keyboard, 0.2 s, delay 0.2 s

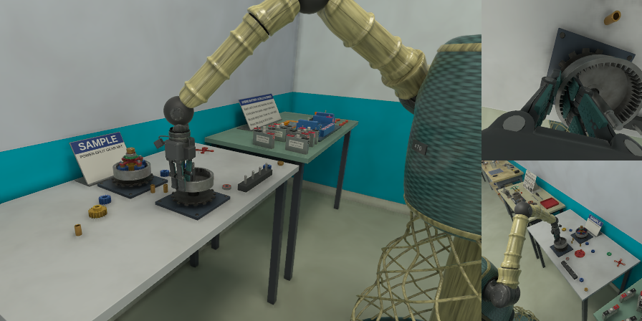R -175 392 894, 0 100 3, 53 -3 85, 15. Base. Camera 483, 1 33 94, 100 -3 0

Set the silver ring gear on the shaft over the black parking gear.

> f4 s1 x15
